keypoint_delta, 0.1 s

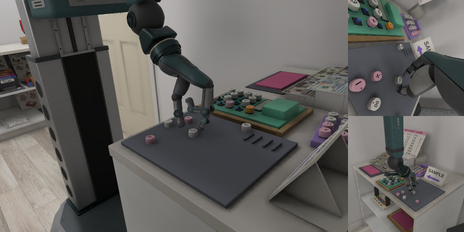R 19 225 474, -14 95 -28, 89 -1 -46, 15, tips 14 26 124, 15 68 125, 6 44 74. Camera 1041, -3 40 92, 100 7 0

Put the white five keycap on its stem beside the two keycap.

R503512499505500497495500502t501504500i500495500m500500499
